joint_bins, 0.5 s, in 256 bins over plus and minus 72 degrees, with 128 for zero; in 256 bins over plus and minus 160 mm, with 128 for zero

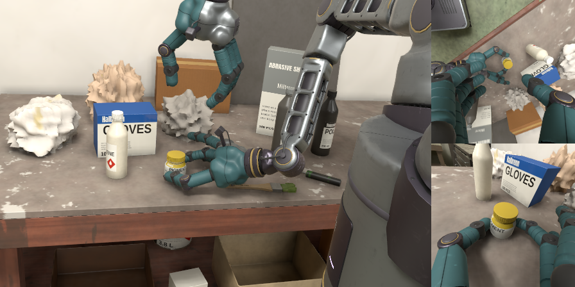R joints 68 74 13 118 138 74 -138, 612 -464 811, 93 -15 -34, -10 -98 17, 57, tips 0 -44 231, 37 139 225, 0 41 234, -37 139 225. L joints -41 55 8 92 -32 41 -115, 558 -372 1108, 14 -15 -98, 99 -8 15, 97, tips 0 64 232, 37 -61 234, 0 -61 234, -37 -61 234. Torso joints 228. Camera 272 740 1450, 17 -90 -40, -97 -23 10

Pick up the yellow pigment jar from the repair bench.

128 124 130 133 130 128 127 54 128 128 128 128 121 132 128 128 128 128 121 132 131 142 134 104 128 144 112 106 128 123 128 128 134 128 128 134 128 128 134 128 126
